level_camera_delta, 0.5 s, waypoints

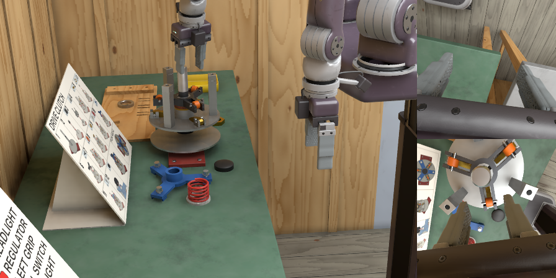R -69 599 1761, -8 98 15, 85 -1 53, 49. L 198 606 1236, 0 100 0, 9 0 -100, 94. Base. Camera 856, -1 42 91, 100 3 0

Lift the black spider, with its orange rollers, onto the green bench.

R501603500499498500500 L500500501500500500500 B500500500
